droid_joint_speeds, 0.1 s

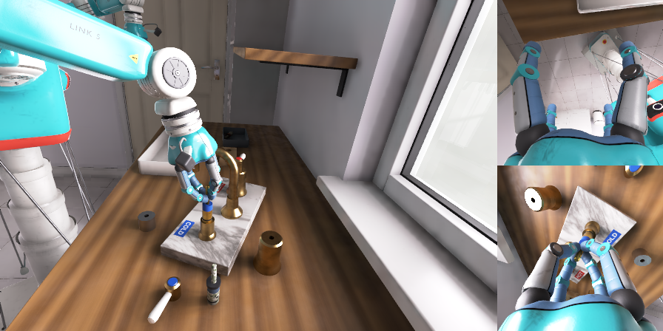R joints 90 133 -108 116 88 -57 -101, 260 -646 129, 23 -19 -95, -19 95 -23, 3, tips 0 -8 123, 10 0 123, 0 9 123, -7 0 123. L joints 108 42 -70 95 -68 98 -11, 412 74 299, 0 0 -100, 0 -100 0, 126, tips 0 73 123, 73 0 123, 0 -73 123, -73 0 123. Torso joints 403. Base. Camera 46 -966 379, 63 64 -44, 74 -67 9

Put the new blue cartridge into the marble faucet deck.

[-0.02, -0.03, -0.06, -0.01, -0.03, 0.08, 0.03, 1.00, 0.000, 0.000, 0.000, -0.002, 0.000, -0.014, 0.000, 0.000, 0.000, 0.000, 0.000, 0.000, 0.00, 0.00, 0.00, 0.00, 0.00, 0.00, 0.00, 0.00, 0.000, 0.000, 0.000, 0.000, 0.000, 0.000, 0.000, 0.000, 0.000, 0.000, 0.000, 0.000, 0.000, 0.000, 0.000, 0.00]
